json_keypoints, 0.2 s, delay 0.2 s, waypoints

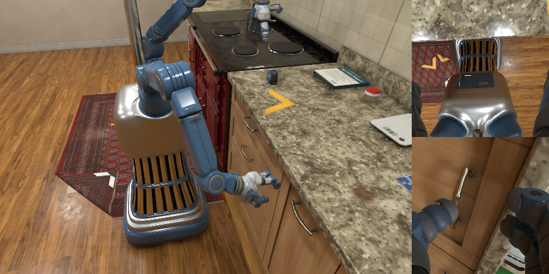R 361 -644 868, 89 4 -45, 43 22 87, 40, tips 0 -32 116, 15 30 117, -15 30 117. L 515 -42 1199, 0 0 -100, 0 -100 0, 115, tips 0 72 116, 15 -71 117, -15 -71 117. Camera 46 -1188 1548, 15 78 -61, 98 -20 -1
{"right": {"points": [253.4, -648.1, 921.4, 347.7, -650.4, 841.5, 373.4, -637.1, 893.6], "thumb": [0.0, -31.8, 115.9], "index": [15.3, 30.4, 117.3], "middle": [-15.3, 30.4, 117.3]}, "left": {"points": [514.6, -42.1, 1319.2, 514.5, -109.5, 1199.2, 514.6, 25.1, 1199.2], "thumb": [0.0, 72.0, 115.6], "index": [15.2, -70.6, 117.3], "middle": [-15.2, -70.6, 117.3]}}

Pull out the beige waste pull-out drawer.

{"right": {"points": [247.3, -670.3, 861.9, 351.6, -683.8, 796.9, 370.1, -682.6, 853.7], "thumb": [0.0, -32.0, 116.0], "index": [15.3, 30.6, 116.9], "middle": [-15.3, 30.6, 116.9]}, "left": {"points": [514.7, -42.4, 1318.9, 514.6, -109.7, 1198.9, 514.7, 24.9, 1198.9]}}
